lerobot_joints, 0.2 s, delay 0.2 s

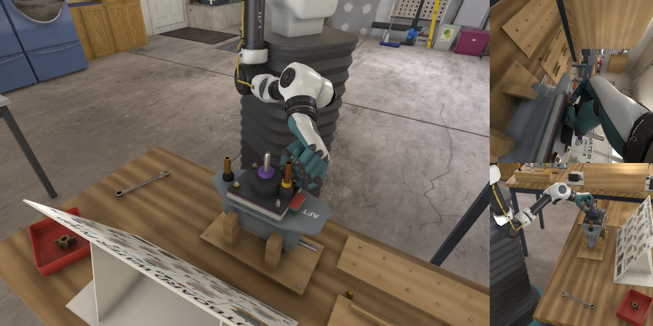R joints 0 5 108 -24 -59 -26, 466 -358 198, 18 -69 -70, 97 25 0, 0, tips 17 36 105, 19 59 107, 7 43 71, -10 40 63, -21 39 57. Torso joints 450. Base. Camera 781 -631 562, -70 38 -61, 47 88 1
{"j1.pos": 0.4, "j2.pos": 4.6, "j3.pos": 107.5, "j4.pos": -24.5, "j5.pos": -59.2, "j6.pos": -25.7, "grip.pos": 0, "thumb_x.pos": 17.4, "thumb_y.pos": 35.7, "thumb_z.pos": 105.3, "index_x.pos": 18.9, "index_y.pos": 59.0, "index_z.pos": 107.5, "middle_x.pos": 6.5, "middle_y.pos": 43.1, "middle_z.pos": 71.4, "ring_x.pos": -10.1, "ring_y.pos": 40.0, "ring_z.pos": 63.3, "little_x.pos": -21.2, "little_y.pos": 39.1, "little_z.pos": 57.2, "t1.pos": 449.6, "forward.pos": 0.0, "left.pos": 0.0, "turn_left.pos": 0.0}

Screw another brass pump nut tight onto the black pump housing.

{"j1.pos": 16.2, "j2.pos": -4.0, "j3.pos": 83.8, "j4.pos": -57.1, "j5.pos": -80.5, "j6.pos": 11.3, "grip.pos": 0, "thumb_x.pos": 18.2, "thumb_y.pos": 41.3, "thumb_z.pos": 102.5, "index_x.pos": 19.5, "index_y.pos": 52.3, "index_z.pos": 104.3, "middle_x.pos": 6.5, "middle_y.pos": 43.1, "middle_z.pos": 68.4, "ring_x.pos": -10.1, "ring_y.pos": 40.1, "ring_z.pos": 60.3, "little_x.pos": -20.7, "little_y.pos": 40.0, "little_z.pos": 54.3, "t1.pos": 449.6, "forward.pos": -0.1, "left.pos": 0.0, "turn_left.pos": 0.0}
